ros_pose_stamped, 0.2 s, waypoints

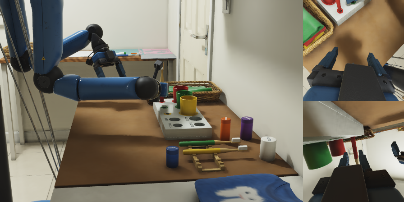R 465 -260 93, 75 61 -26, -63 77 0, 33. L 377 -58 106, 8 -57 -82, -99 -15 1, 94. Base. Camera -384 -1379 447, 56 78 -27, 81 -58 0
right_pose: {position: {x: 0.4646, y: -0.2599, z: 0.0933}, orientation: {x: -0.267, y: 0.748, z: 0.204, w: 0.572}}
right_gripper: {position: 0.0328}
left_pose: {position: {x: 0.3767, y: -0.0581, z: 0.1057}, orientation: {x: 0.725, y: -0.620, z: 0.226, w: 0.197}}
left_gripper: {position: 0.0937}
base: {forward: 0.0000, left: 0.0000, turn_left: 0.000}

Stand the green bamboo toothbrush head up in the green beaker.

right_pose: {position: {x: 0.4491, y: -0.2917, z: 0.1094}, orientation: {x: -0.263, y: 0.759, z: 0.196, w: 0.563}}
left_pose: {position: {x: 0.3766, y: -0.0583, z: 0.1057}, orientation: {x: 0.725, y: -0.620, z: 0.226, w: 0.197}}
base: {forward: -0.0002, left: 0.0000, turn_left: 0.001}
